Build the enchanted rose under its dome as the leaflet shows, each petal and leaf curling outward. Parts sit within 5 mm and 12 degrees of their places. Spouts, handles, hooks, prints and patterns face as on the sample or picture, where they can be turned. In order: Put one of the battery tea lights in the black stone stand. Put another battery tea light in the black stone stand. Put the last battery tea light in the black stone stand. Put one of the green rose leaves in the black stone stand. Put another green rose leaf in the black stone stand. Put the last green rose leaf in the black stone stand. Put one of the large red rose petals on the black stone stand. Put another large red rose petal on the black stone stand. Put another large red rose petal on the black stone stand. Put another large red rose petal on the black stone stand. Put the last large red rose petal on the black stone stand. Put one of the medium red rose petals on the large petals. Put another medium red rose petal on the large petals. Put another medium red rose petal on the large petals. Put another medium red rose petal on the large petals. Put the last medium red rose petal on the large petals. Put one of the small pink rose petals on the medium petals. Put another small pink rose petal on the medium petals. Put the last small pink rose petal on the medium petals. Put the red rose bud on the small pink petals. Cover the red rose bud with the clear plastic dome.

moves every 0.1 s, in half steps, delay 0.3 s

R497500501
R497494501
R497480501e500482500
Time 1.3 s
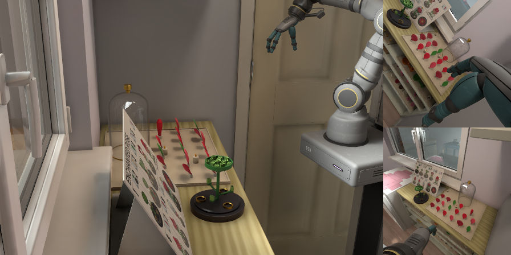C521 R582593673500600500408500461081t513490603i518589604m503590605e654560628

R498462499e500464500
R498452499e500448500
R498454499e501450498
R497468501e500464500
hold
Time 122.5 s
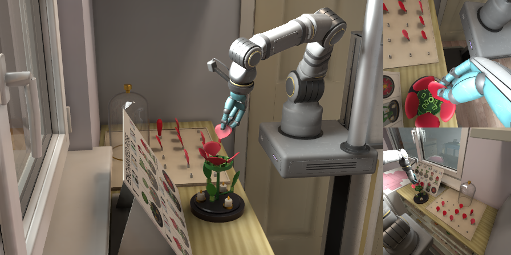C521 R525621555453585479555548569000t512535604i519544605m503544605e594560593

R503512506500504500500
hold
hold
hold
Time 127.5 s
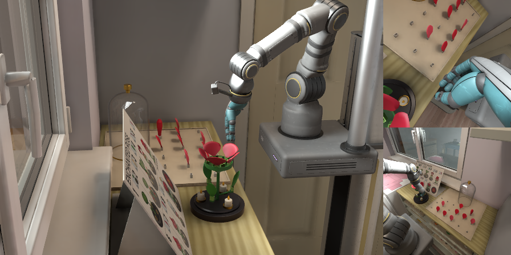C521 R529637578503591459483541590011t513528604i518551606m503551605e597551610

R460528553510410494500
R460528553511410497500
R459528550511410497500
R459528550513410498500
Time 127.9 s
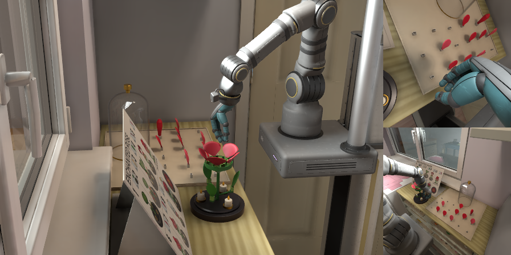C521 R525641586523592469448539576011t513528604i518551606m503551605e592550613

R458530552512410500500
R458530552513410501500
R464532551512416503500
R470536547511422504500
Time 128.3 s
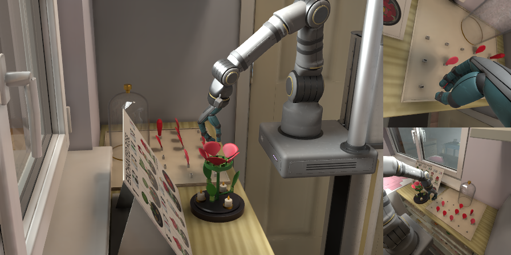C521 R518646596537593493415536539011t513528604i518551606m503551605e586551613

R481542540507440504500
R495546532505462503500
R502538520
R506524510
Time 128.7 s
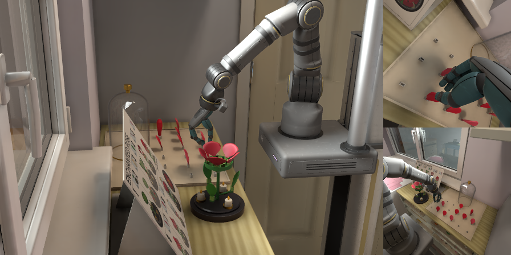C521 R513651603534593514406534503011t513528604i518551606m503551605e582551613

R502510504
hold
hold
hold
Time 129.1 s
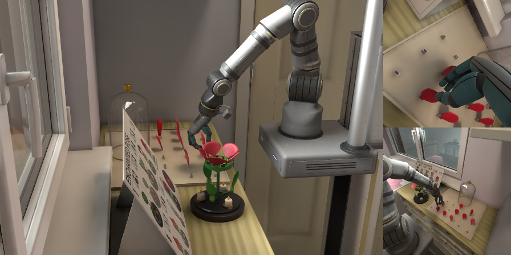C521 R512658607530593521406533488011t513528604i518551606m503551605e579552612

R502510504
R506520506
R508528509
R508528509
R507520508
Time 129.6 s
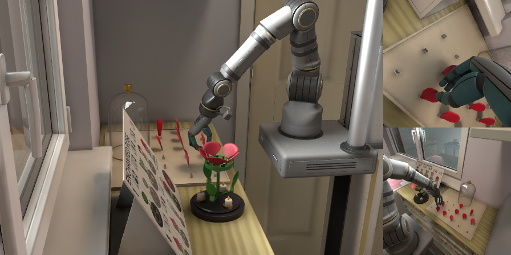C521 R513659608530593521406533488011t513528604i518551606m503551605e579552611

hold
hold
Rt500503500i500496500m500497500
Rt500505500i500494500m500495500
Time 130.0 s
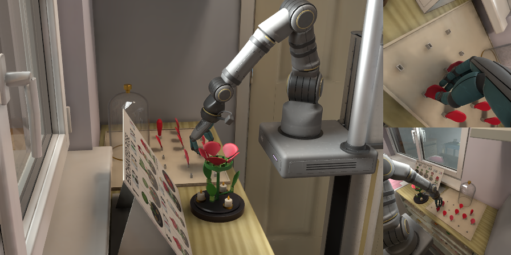C521 R514663609530593521406533488011t513528604i518551606m503551605e578553610

Ri500494500m500495500
Rt500505500i500494499m500495500
R498498499t500504500m500495500
R498492499t500501499i500498499m500500499
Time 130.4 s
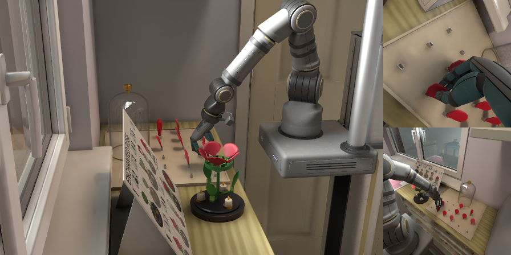C521 R514663609530593521406533488006t513530604i518548606m503549605e578553610

R497484501t501506498i500496499m500500499
R497472501t501510496i499493497m500499498
R496464502t501511496m500497499
R497462501i499492497m500496498
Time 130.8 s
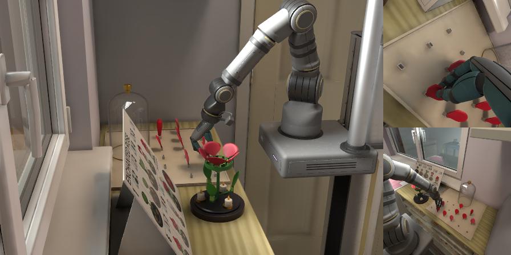C521 R514663609530593521406533488000t513532605i518544606m503545606e578553610

R497466501
hold
Rm501497499
R499496502
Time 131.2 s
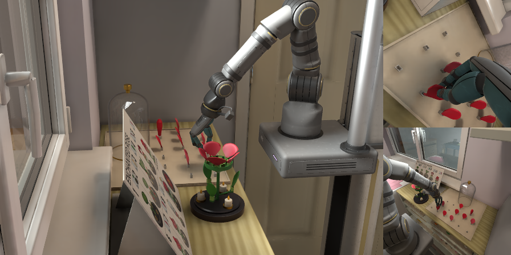C521 R514658609530593521406533488000t512534604i517544605m503545605e580551613

hold
hold
hold
R495488485500496500500
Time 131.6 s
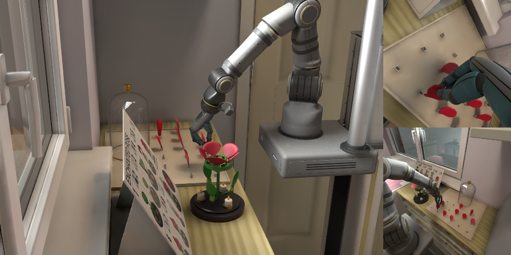C521 R514655609530593521406533488000t512534604i517543605m504545605e582551616

R491474467500492500500
R485450438499486502500
R480432414498482503500
R479414393497478505500
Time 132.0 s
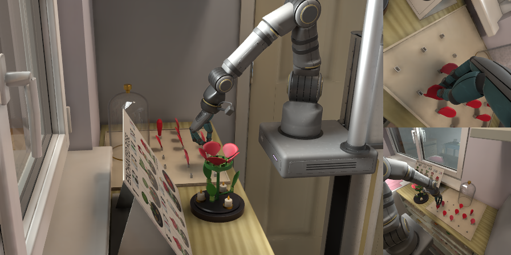C521 R514654608530593522407533487000t512534604i517543605m504545605e582551616

R480402380498474508500
R483396374498472508500e512502484
R488392370496472507500
R492392370497472505500
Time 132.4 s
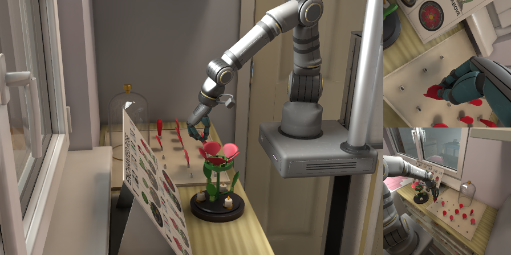C521 R510641591525594524408531476000t512534604i517543605m504545605e584550617

R500392368497472505500
R508392371497472505500
R517398371494470506500
R526428372494470506500
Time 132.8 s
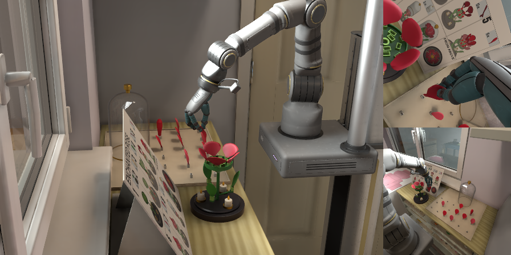C521 R508626573518595526411527463000t512534604i517543605m504545605e585551614

R530472376494472506500
R524534407495478504500
R514580444
R506592478
